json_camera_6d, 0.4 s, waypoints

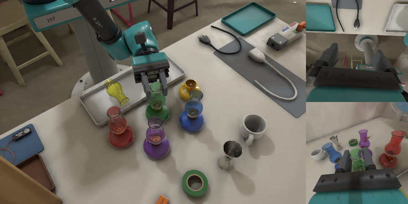R 9 -30 615, 22 85 -49, -98 19 -10, 32. L 174 -373 702, 3 58 82, -89 39 -24, 94. Camera 599, -3 -58 -82
{"right": {"position": [0.009, -0.030, 0.615], "rotation": [-0.010, -0.497, -0.868, -0.976, 0.194, -0.100], "gripper": 0.032}, "left": {"position": [0.174, -0.373, 0.702], "rotation": [0.461, 0.715, -0.525, -0.887, 0.393, -0.243], "gripper": 0.094}}

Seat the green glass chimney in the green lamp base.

{"right": {"position": [0.009, -0.030, 0.615], "rotation": [-0.009, -0.497, -0.868, -0.976, 0.193, -0.100], "gripper": 0.043}, "left": {"position": [0.174, -0.373, 0.702], "rotation": [0.461, 0.715, -0.525, -0.887, 0.393, -0.243], "gripper": 0.094}}
